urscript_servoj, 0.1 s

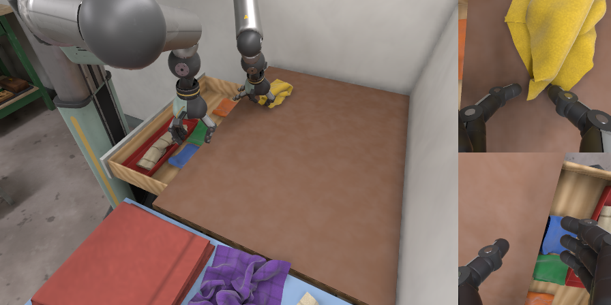R joints 105 44 -118 143 -71 -7 9, 324 -196 901, -1 0 -100, -100 7 1, 60, tips 0 -39 145, 23 38 147, 0 38 147, -23 38 146. L joints 100 -1 -134 93 -70 0 -19, 514 129 822, 15 41 -90, 94 -34 0, 29, tips 0 24 145, 23 -101 131, 0 -23 146, -23 -103 129. Torso joints 740. Base. Camera 509 -787 1429, -10 71 -70, 99 12 -2
servoj([1.8294, 0.7691, -2.0655, 2.4884, -1.2373, -0.1262, 0.1532]) # right
rq_move(135) # right
set_thumb([0.000, -0.039, 0.145]) # right
set_index([0.023, 0.038, 0.147]) # right
set_middle([0.000, 0.038, 0.147]) # right
set_ring([-0.023, 0.038, 0.146]) # right
servoj([1.7418, -0.0159, -2.3312, 1.6157, -1.2279, -0.0070, -0.3253]) # left
rq_move(195) # left
set_thumb([0.000, 0.024, 0.145]) # left
set_index([0.023, -0.101, 0.131]) # left
set_middle([0.000, -0.023, 0.146]) # left
set_ring([-0.023, -0.103, 0.129]) # left
set_torso([0.740])
set_base([0.000, 0.000, 0.0000])

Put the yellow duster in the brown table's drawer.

rq_move(133) # right
set_thumb([0.000, -0.040, 0.145]) # right
set_ring([-0.023, 0.038, 0.147]) # right
servoj([1.7432, -0.0127, -2.3319, 1.6183, -1.2272, -0.0080, -0.3257]) # left
rq_move(202) # left
set_thumb([0.000, 0.020, 0.145]) # left
set_index([0.023, -0.103, 0.128]) # left
set_middle([0.000, -0.021, 0.147]) # left
set_base([0.000, 0.000, 0.0004])
